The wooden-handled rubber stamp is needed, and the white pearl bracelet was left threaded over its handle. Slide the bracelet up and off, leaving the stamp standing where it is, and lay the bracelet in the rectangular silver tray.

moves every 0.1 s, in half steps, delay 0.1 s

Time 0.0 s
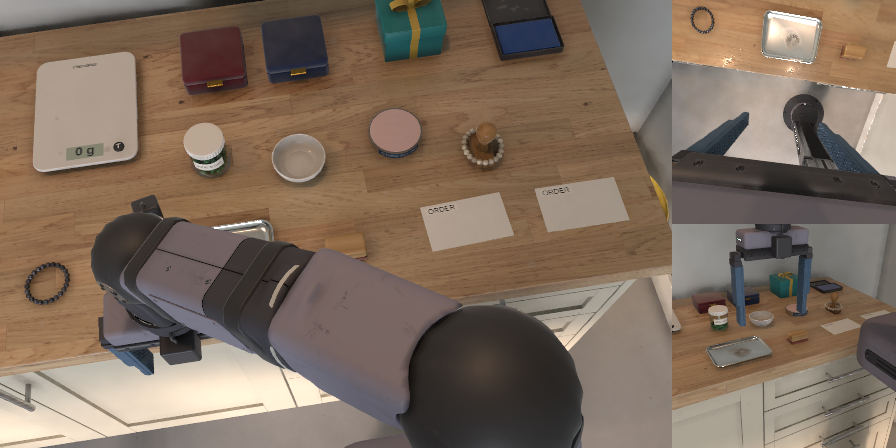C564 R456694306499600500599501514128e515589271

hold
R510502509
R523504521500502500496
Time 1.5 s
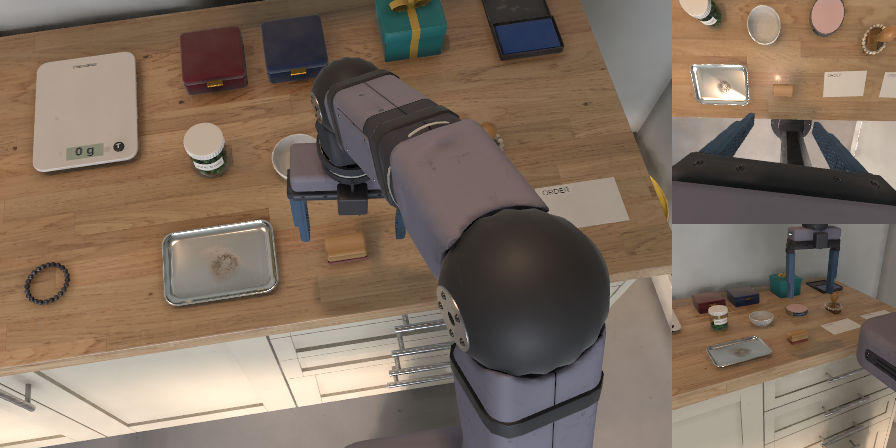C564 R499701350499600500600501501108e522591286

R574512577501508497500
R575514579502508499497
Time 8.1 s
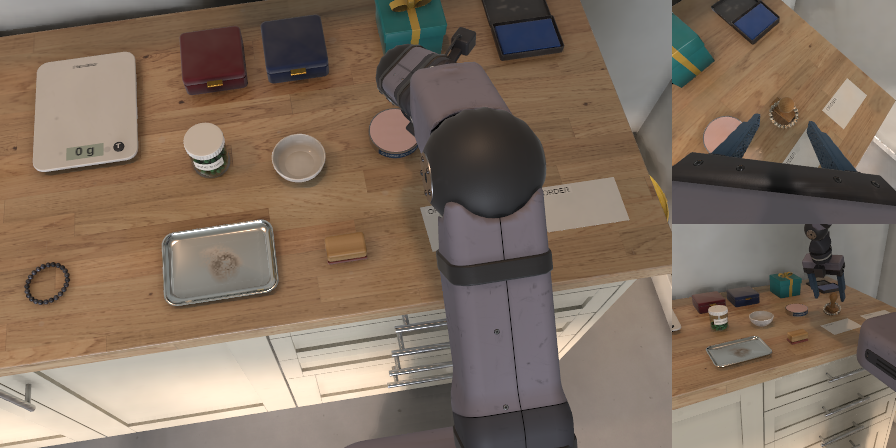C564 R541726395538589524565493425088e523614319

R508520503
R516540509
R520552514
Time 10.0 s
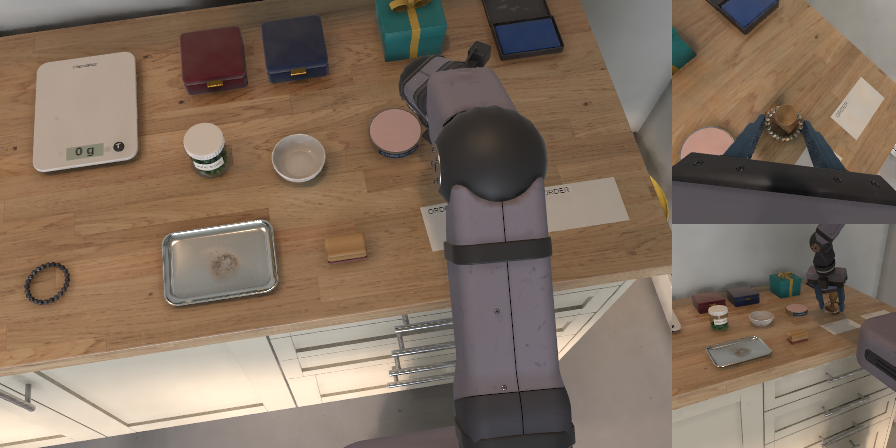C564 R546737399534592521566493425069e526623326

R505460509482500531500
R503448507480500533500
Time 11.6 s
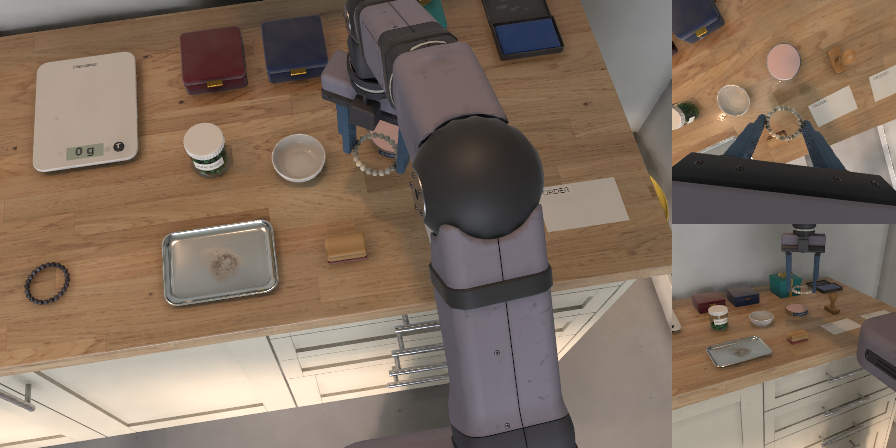C564 R506711381501600501590500457069e519608312

R406500456498472501500
R405500457500472500500
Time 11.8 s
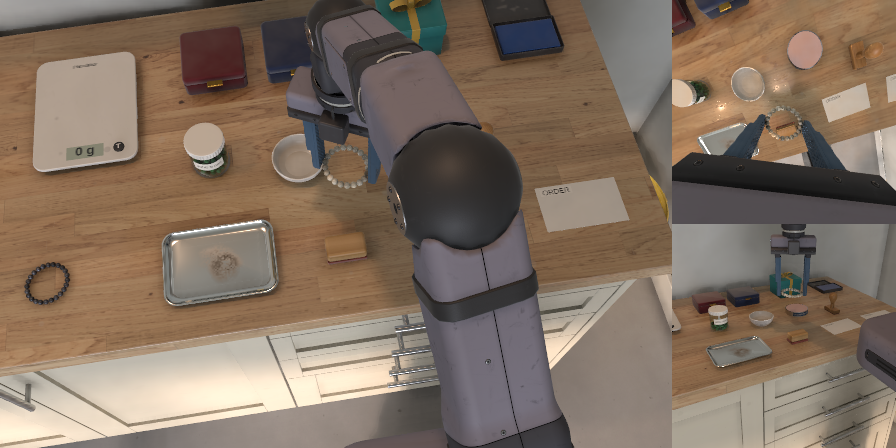C564 R493711375500600500595500469069e515606310

R405502457500474500500
R406504456499474503500
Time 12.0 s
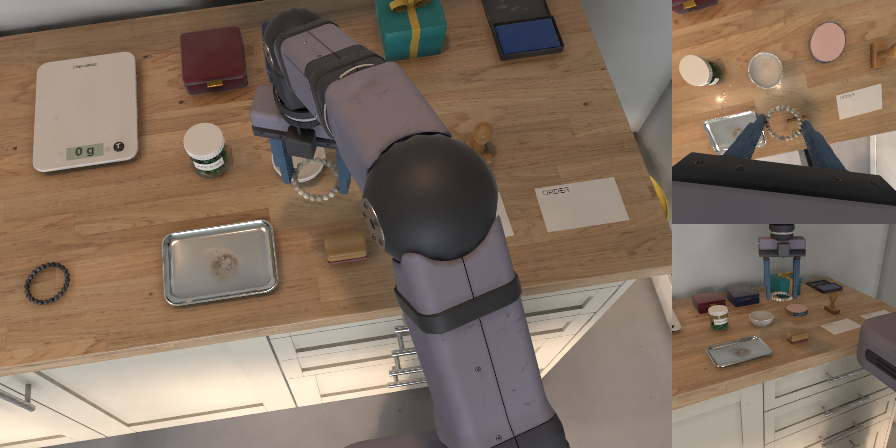C564 R482711371501600500598499480069e510606308

R406510456499476503500
R407518458500476500500
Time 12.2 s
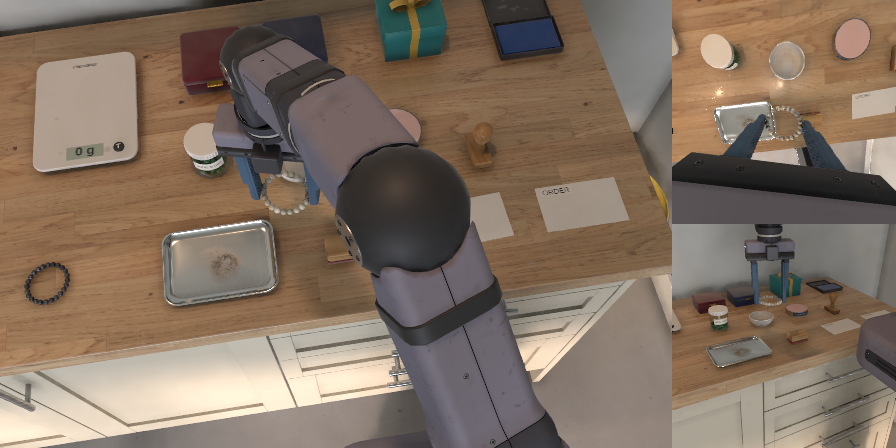C564 R472711366500600500599500490069e506607306

R412534459500478500500
R419548462501480502500
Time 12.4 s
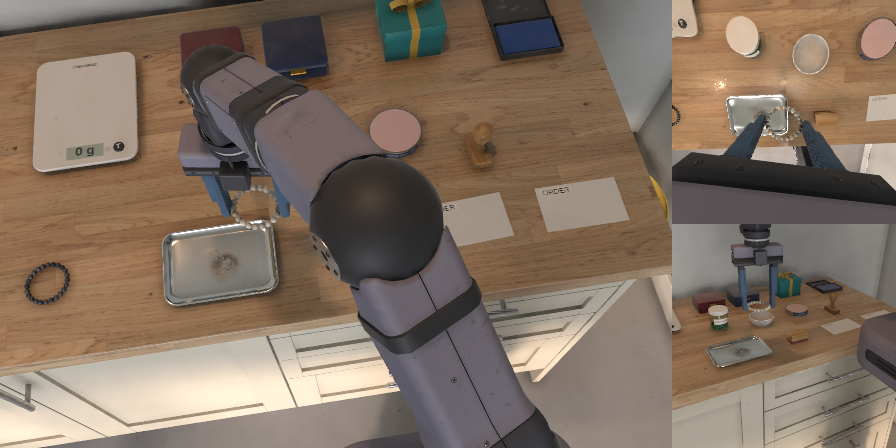C564 R464712362500600500600500496069e500608305

R438564472499482503500
R456574480499484503500
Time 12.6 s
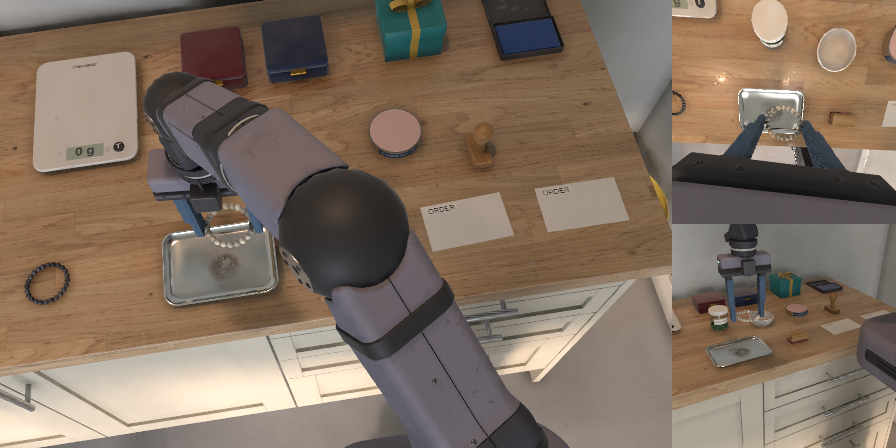C564 R452718357501600500600499506069e495611305

R477564490501490502500
R492544497
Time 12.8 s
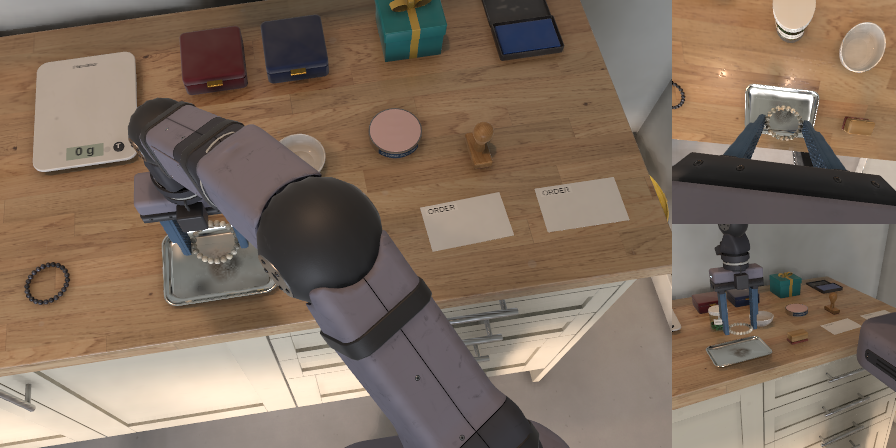C564 R447726354500600500599500513069e491616306

R499522498
hold
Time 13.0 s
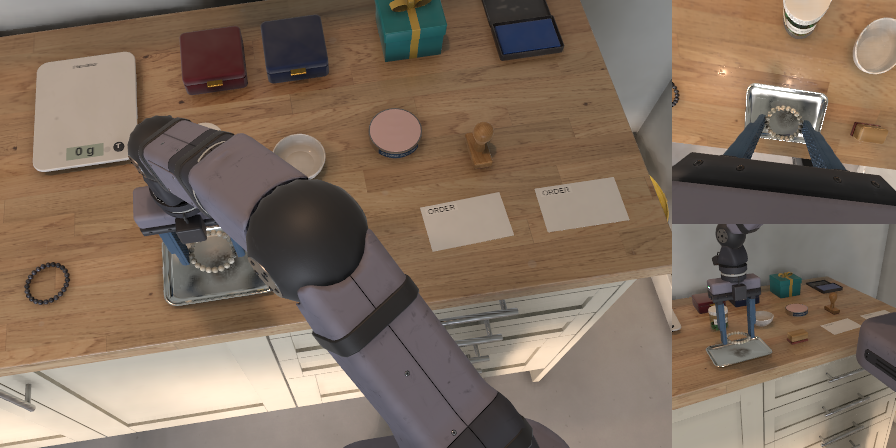C564 R446731354500600500599500514069e489618307

hold
hold
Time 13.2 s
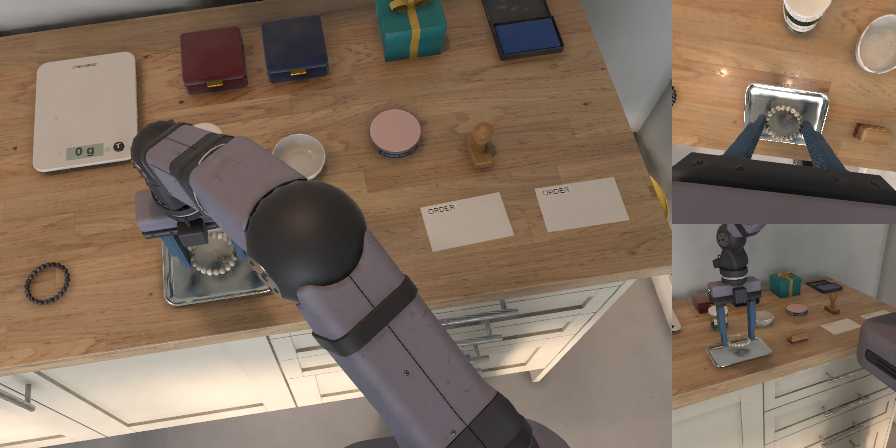C564 R446732354500600500599500514069e489619307

R500514500
R500526500
R501532502
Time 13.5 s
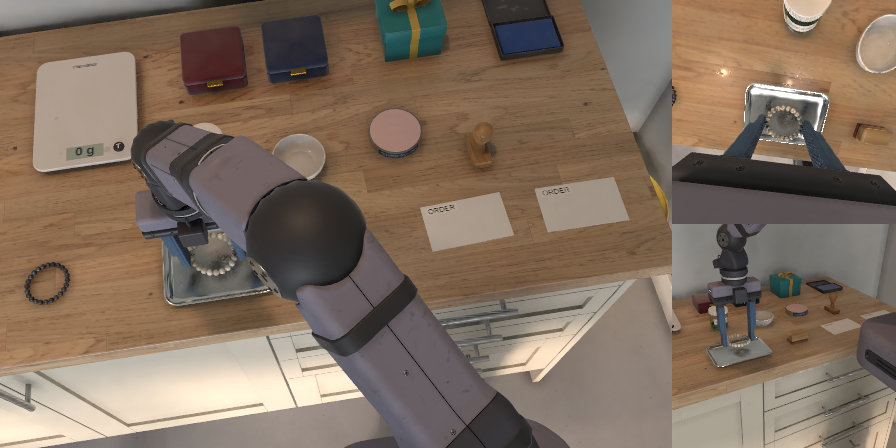C564 R446733354500600500599500514069e489619307

R501532502
R500526500
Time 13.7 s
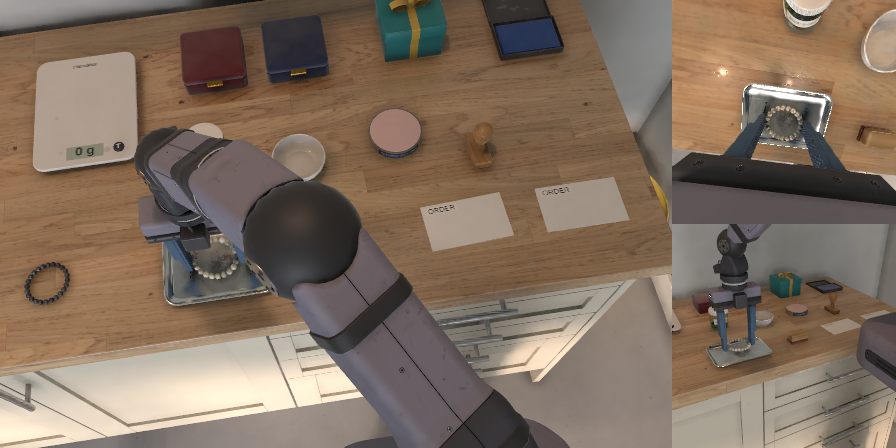C564 R446737354500600500599500514069e488621308

R500518500
hold
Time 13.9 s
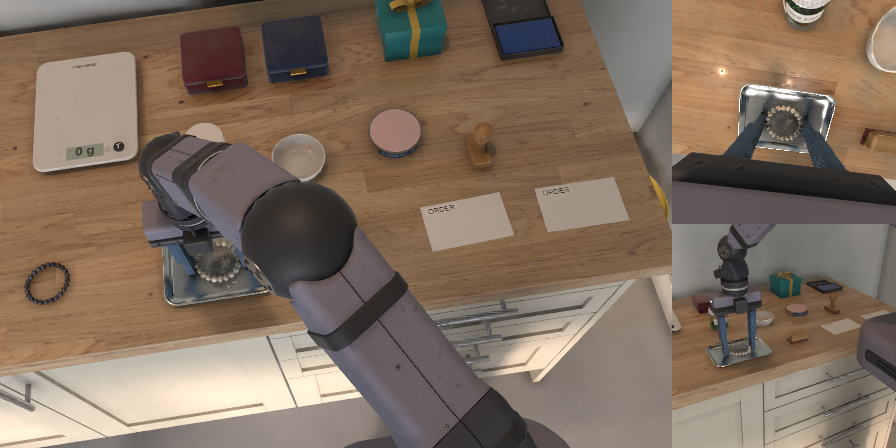C564 R446740354500600500599500514069e488623309

R500502500
hold
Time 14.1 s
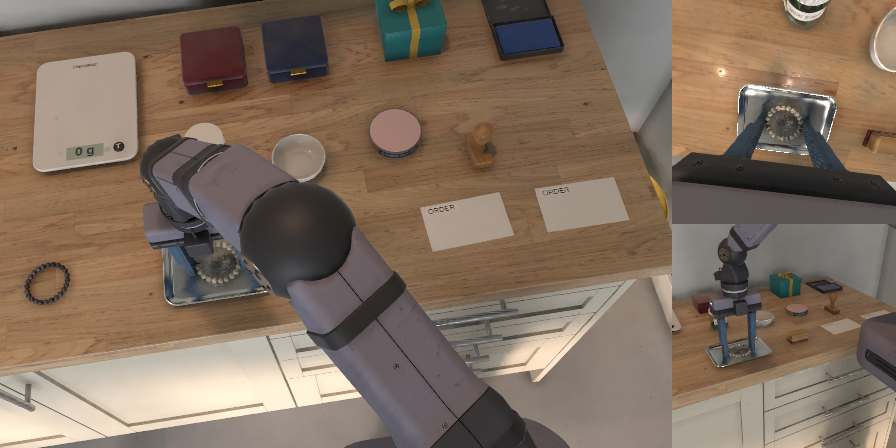C564 R446741354500600500599500514069e487623309

hold
R500500500500500500514
hold
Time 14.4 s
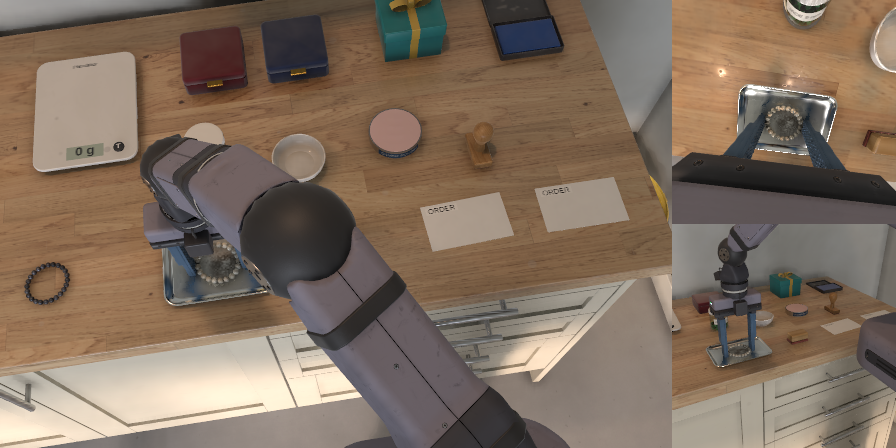C564 R446741354500600500599500514069e487623309

hold
hold
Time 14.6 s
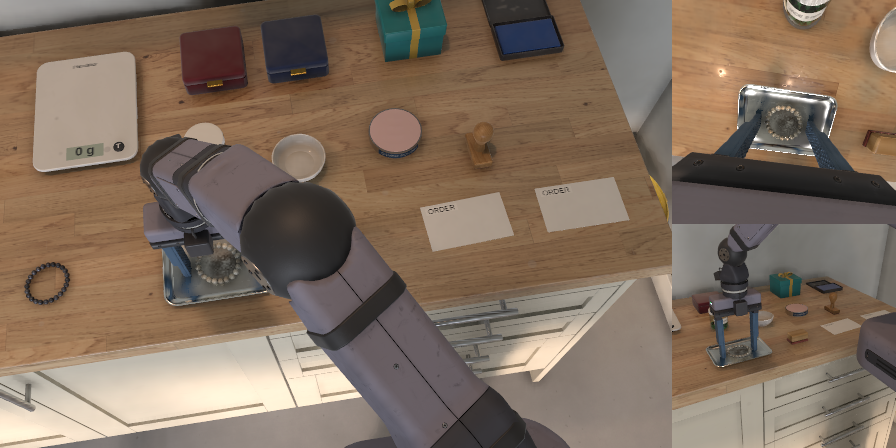C564 R446741354500600500599500514083e487623309

R499492498
R499476498
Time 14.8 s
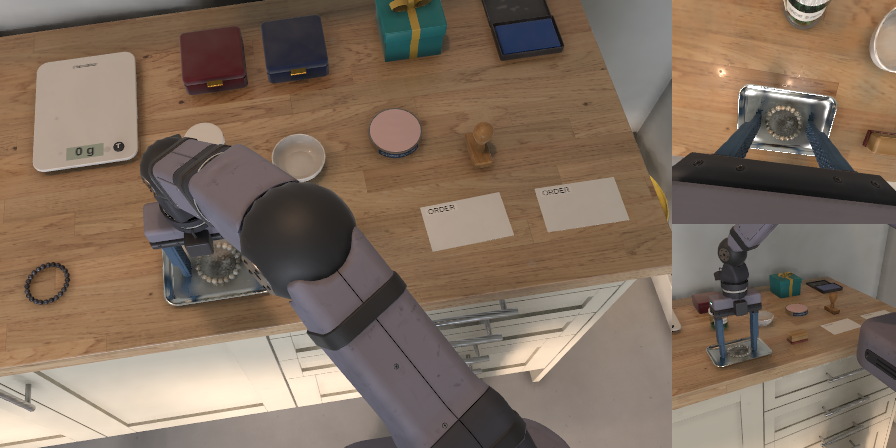C564 R446741354500600500599500514083e487623309

R500454500
R500434500
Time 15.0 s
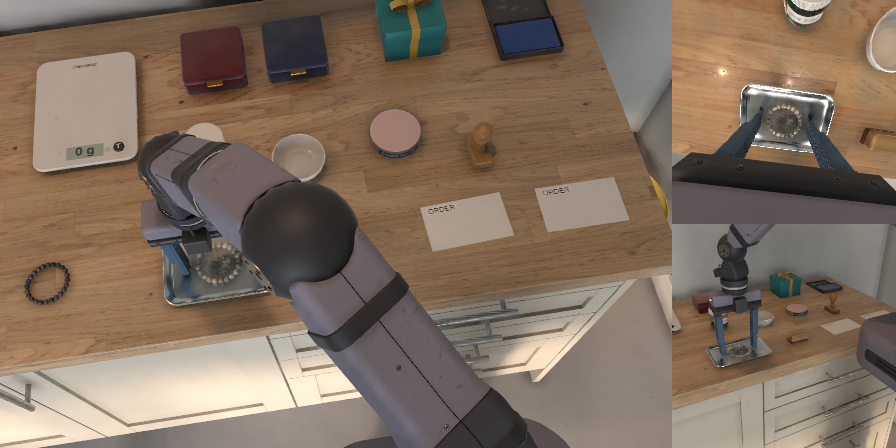C564 R446739354500600500599500514083e488622308

R500424500
R500422500
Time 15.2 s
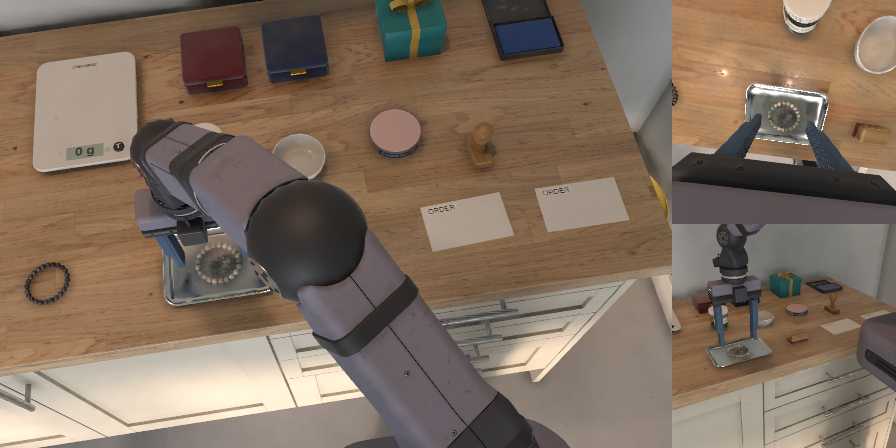C564 R446732354500600500599500514083e489618307

R500432500
R500452500
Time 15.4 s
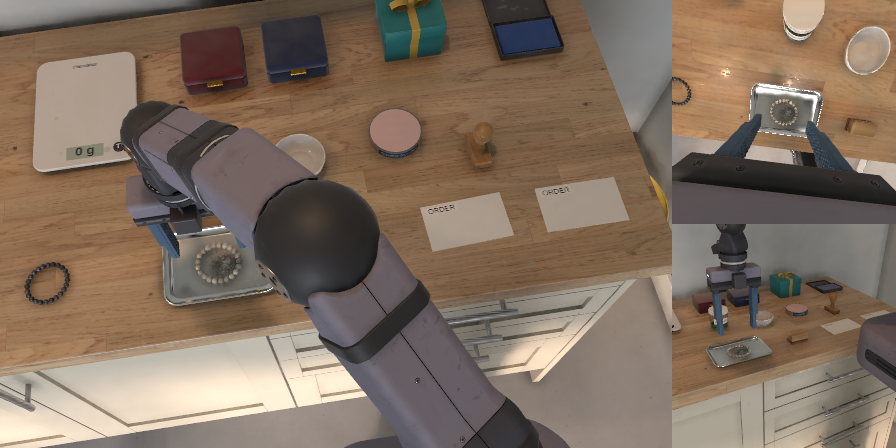C564 R446721354500600501599500514083e491614305

R500474500
R500490500
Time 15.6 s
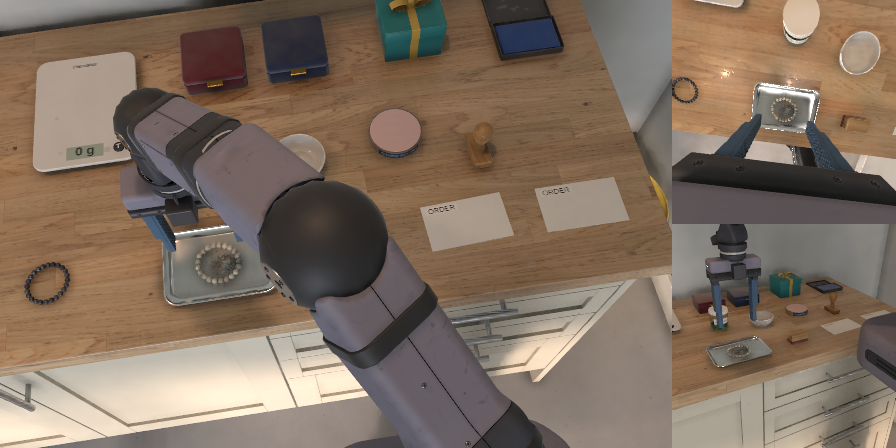C564 R446717354500600501599500514083e493612303

hold
hold
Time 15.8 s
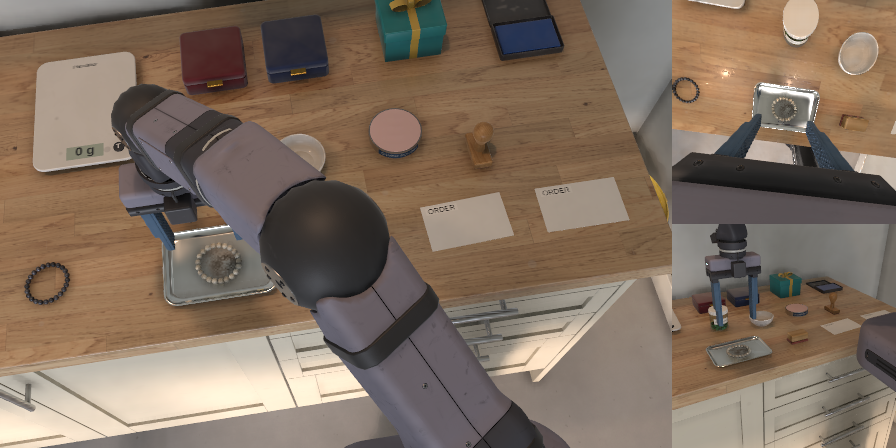C564 R446716354500600500599500514083e493612303

hold
hold
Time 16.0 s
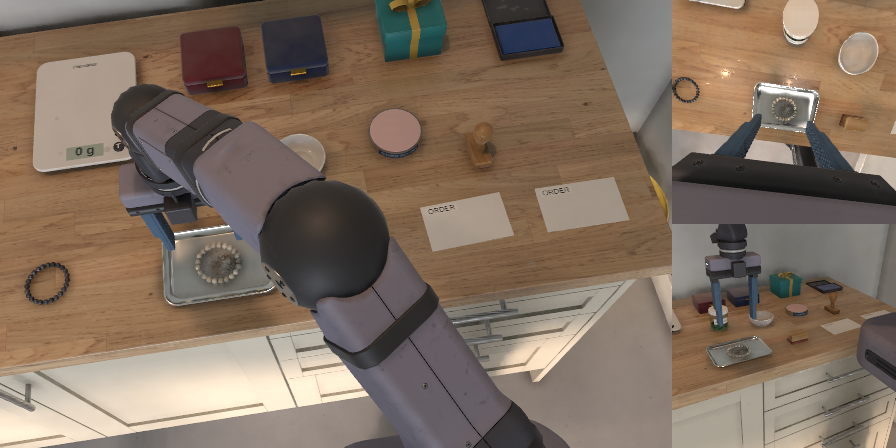C564 R446716354500600500599500514083e493612303

hold
hold
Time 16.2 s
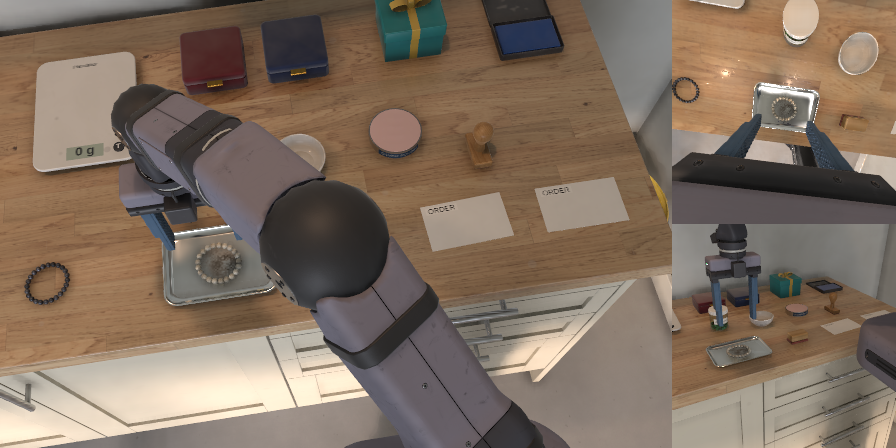C564 R446716354500600500599500514083e493612303

hold
hold
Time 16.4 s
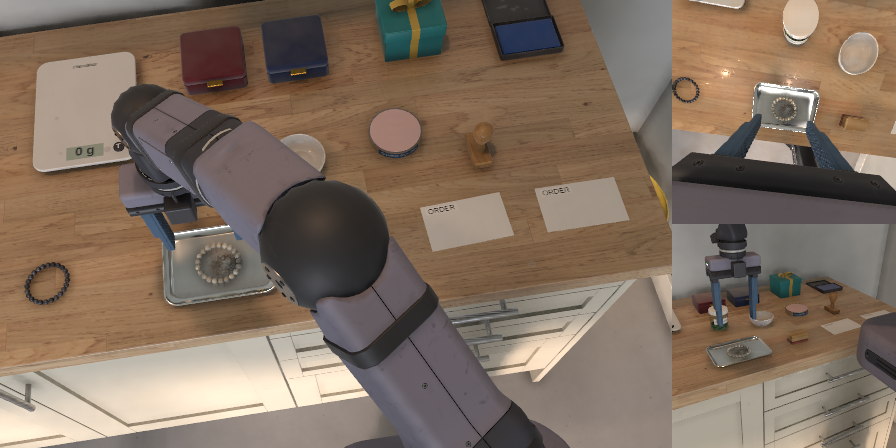C564 R446716354500600500599500514083e493612303

done
